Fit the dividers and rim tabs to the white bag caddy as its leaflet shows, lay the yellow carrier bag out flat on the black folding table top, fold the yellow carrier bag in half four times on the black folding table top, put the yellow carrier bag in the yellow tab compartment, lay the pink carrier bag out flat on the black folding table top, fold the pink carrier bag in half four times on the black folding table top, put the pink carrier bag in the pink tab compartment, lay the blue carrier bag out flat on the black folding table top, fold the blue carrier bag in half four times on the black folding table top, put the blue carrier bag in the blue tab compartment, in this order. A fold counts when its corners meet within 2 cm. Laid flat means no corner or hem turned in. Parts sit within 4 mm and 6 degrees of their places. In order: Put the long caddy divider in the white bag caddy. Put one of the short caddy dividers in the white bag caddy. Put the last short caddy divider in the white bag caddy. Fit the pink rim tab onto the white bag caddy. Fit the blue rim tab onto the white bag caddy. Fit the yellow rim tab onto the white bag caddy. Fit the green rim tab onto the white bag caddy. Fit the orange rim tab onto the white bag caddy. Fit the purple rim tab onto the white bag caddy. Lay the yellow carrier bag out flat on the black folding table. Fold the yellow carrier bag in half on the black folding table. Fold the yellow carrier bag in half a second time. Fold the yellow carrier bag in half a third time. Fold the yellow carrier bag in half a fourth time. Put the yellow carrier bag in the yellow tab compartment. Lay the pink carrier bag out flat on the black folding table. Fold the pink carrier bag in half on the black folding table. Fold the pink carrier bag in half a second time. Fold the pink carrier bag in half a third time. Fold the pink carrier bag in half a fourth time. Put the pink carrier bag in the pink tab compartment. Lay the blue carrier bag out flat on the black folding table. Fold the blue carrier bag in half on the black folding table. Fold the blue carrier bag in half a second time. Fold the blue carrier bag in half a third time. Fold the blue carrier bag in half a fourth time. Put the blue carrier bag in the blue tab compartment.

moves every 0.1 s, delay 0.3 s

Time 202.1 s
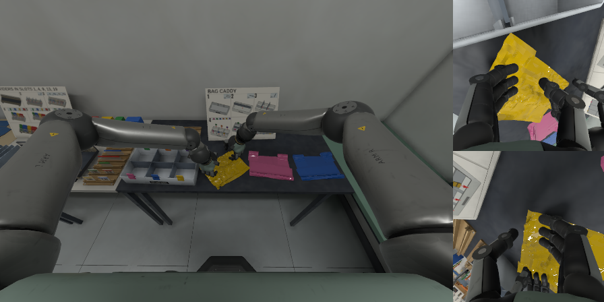C548 R501659392468591527570542443035t500473645i523525647m500525647r477525647e569555324 L481660367514590540529457586035t500527645i523475647m500475647r477474647e409557316 E500549

R484500493500485500500 L500501485500484500500
R483501492500485500500 L499501486500484500500m500497500
R483501493500485500500 L499501486500485501500
R481501491500484500500 L498501486500484501500
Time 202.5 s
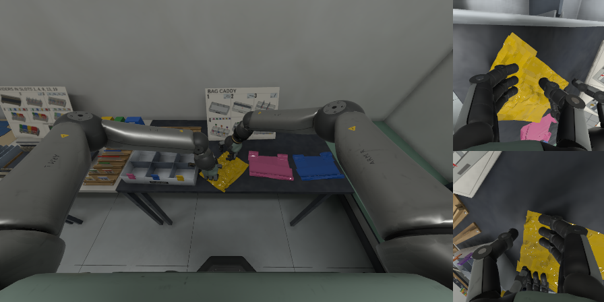C548 R494659389462591517583542464035t500473645i523525647m500525647r477526646e564555325 L481660360504590542506457590035t500527645i523475647m500475647r477474646e413560318 E500549

R480501490500485501500m500501500r500502501 L498501487500484500500
R479501490500485501500 L497501488500485500500m500498501
R479501490500485500500 L497501488500485500500i500497500r500497500
R479501489500485500500 L496501488500484501500
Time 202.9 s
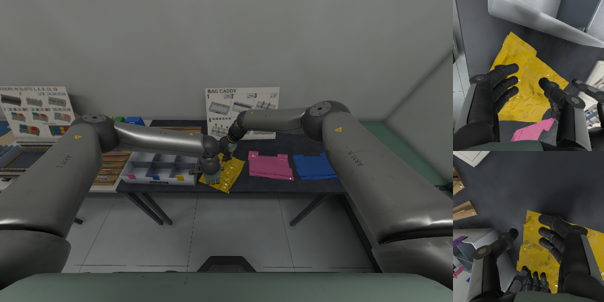C548 R487659386459591508590542484034t500473645i523525647m500525647r477525646e556555325 L481660355493591542485457589035t500527645i523475647m500474646r477476647e419562319 E500549

R479501488500485500500 L496501488500484501500
R483501489500488500500i500501500 L497501491500487500500i500497501r500497501
R488501491500491500500r500503501 L497501493500491500500m500497501r500497501
R493501494 L498501495500495501500
